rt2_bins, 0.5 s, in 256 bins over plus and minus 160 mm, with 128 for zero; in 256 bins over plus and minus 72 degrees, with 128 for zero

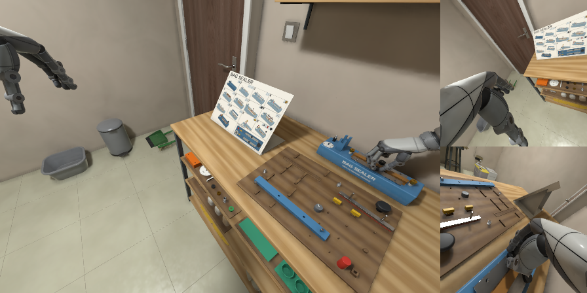R 626 -570 82, 1 3 -100, 48 88 3, 11, tips 16 35 134, 26 61 135, 7 64 135, -11 43 66. L 473 398 414, 0 0 -100, -100 0 0, 104, tips 9 10 133, 25 -112 135, 6 -113 135, -11 -113 131. Base. Camera 139 4 568, 76 5 -65, 6 -100 0

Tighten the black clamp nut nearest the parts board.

0 128 128 128 128 128 87 255 129 134 124 128 126 127 128 123 125 128 129 125 128 128 128 128 128 128 0 128 128 128 128 128 128 128 128 128 128 128 128 128 128 128
